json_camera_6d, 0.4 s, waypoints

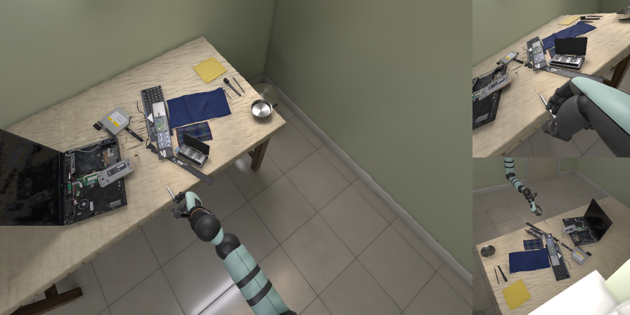R -239 185 735, -78 33 53, 13 -75 65, 20, tips 15 30 124, 22 66 126, 5 65 125, -11 40 65, -27 38 58. Base. Camera 1576, 0 -38 -93
{"arm": {"position": [-0.239, 0.185, 0.735], "rotation": [-0.612, -0.579, -0.538, 0.131, -0.745, 0.654], "gripper": 0.020, "thumb": [0.015, 0.030, 0.124], "index": [0.022, 0.066, 0.126], "middle": [0.005, 0.065, 0.125], "ring": [-0.011, 0.040, 0.065], "little": [-0.027, 0.038, 0.058]}, "base": [0.000, 0.000, 0.000]}

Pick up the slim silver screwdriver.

{"arm": {"position": [-0.234, 0.194, 0.735], "rotation": [-0.251, -0.812, -0.527, 0.457, -0.579, 0.675], "gripper": 0.024, "thumb": [0.015, 0.027, 0.124], "index": [0.022, 0.066, 0.126], "middle": [0.005, 0.066, 0.125], "ring": [-0.011, 0.040, 0.066], "little": [-0.027, 0.038, 0.060]}, "base": [0.000, 0.000, 0.000]}
